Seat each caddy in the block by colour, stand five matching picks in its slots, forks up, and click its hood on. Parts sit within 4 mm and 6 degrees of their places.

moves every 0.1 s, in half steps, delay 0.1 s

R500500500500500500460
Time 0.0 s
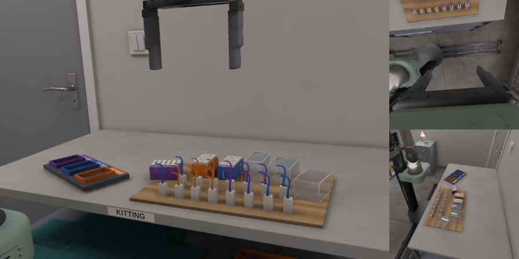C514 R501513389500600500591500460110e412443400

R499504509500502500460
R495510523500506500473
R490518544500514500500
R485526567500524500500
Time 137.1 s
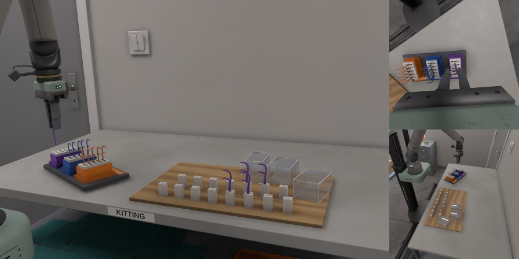C514 R401561518501600499433501574018e419454444

R500506500
hold
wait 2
R500502500
R501508502499500498500
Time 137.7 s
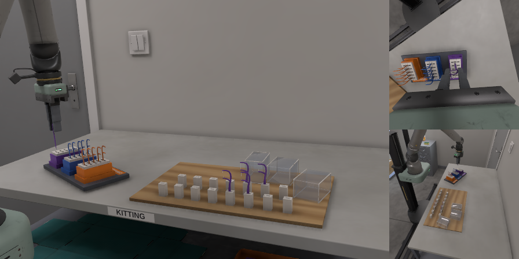C514 R401562518501600499433501574018e419454445

R501512502
R501512502
R500510500
R500510500
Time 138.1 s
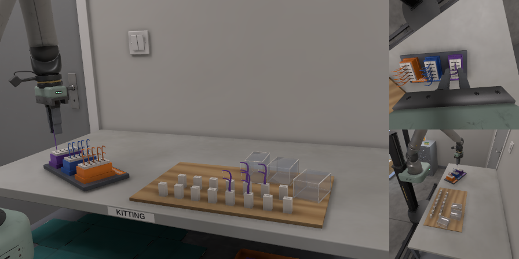C514 R401564518501600498433502574018e420455447

R500510500
R500512500
R499512498
R499512498
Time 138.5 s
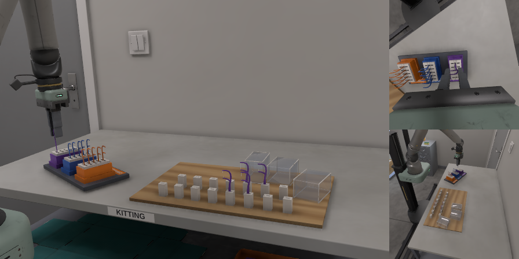C514 R401567518501600499433502574018e420456448

R502512499
R500512500
R500510500
R500510500
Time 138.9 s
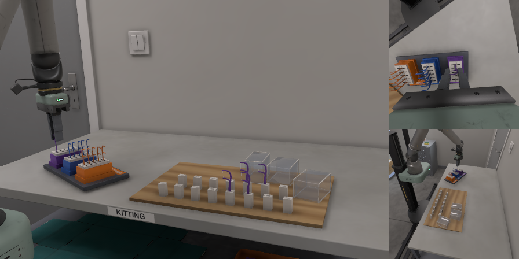C514 R401569518501600498433502574018e421457449

R500512500
R500512500
R500510500
R500506500
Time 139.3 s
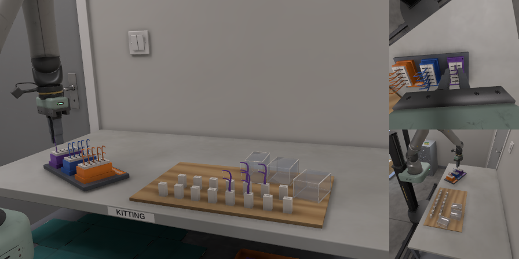C514 R401572518501600498433502574018e421458451

hold
hold
R500500500500500500510
hold
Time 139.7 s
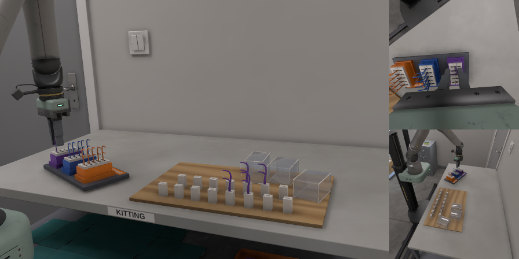C514 R401573518501600498433502574018e421458451

hold
hold
hold
R500488500
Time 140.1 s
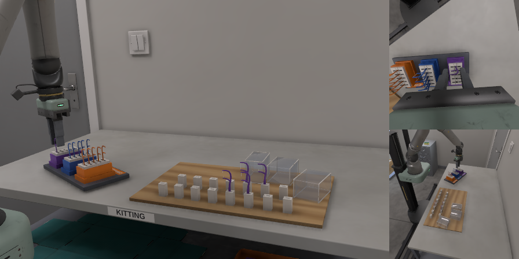C514 R401573518501600498433502574028e421458451

R500472500
R505454496
R512442492500502500500
R534444477500516500500
